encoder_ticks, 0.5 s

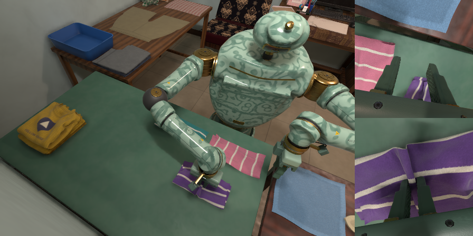R joints 108 27 -102 94 -119 93 50, 557 -112 774, 1 0 -100, -19 -98 0, 12. L joints 110 36 -78 121 131 -123 30, 483 125 911, 18 0 -98, 98 -12 18, 41. Torso joints 168. Base. Camera 879 -147 1541, -62 -17 -77, -30 95 3
3273,2359,890,3117,695,3112,2615,12,3295,2462,1158,3422,3537,645,2385,41,168,0,0,2048

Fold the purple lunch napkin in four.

3270,2357,889,3112,698,3112,2612,5,3295,2462,1158,3421,3537,645,2385,41,167,0,0,2048
